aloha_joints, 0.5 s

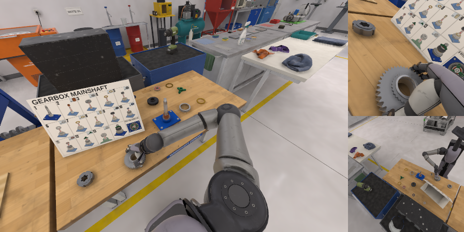R joints 84 58 74 130 -135 -44 81, 409 -19 15, -13 34 -93, 96 28 -3, 81, tips 14 -8 103, 18 100 98, 3 100 99, -11 97 98. Torso joints 771. Base. Head -35 48. Camera 115 -47 582, 55 -38 -74, -58 -82 0
[1.460, 1.006, 1.295, 2.265, -2.365, -0.774, 1.413, 1.00, 0.014, -0.008, 0.103, 0.018, 0.100, 0.098, 0.003, 0.100, 0.099, -0.011, 0.097, 0.098, 0.771, 0.000, 0.000, 0.000, -0.613, 0.837]

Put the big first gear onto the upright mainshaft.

[1.663, 1.097, 1.347, 2.310, -2.056, -0.853, 1.277, 1.00, 0.016, 0.050, 0.093, 0.017, 0.064, 0.104, 0.003, 0.079, 0.103, -0.010, 0.088, 0.102, 0.771, 0.000, 0.000, 0.000, -0.610, 0.836]
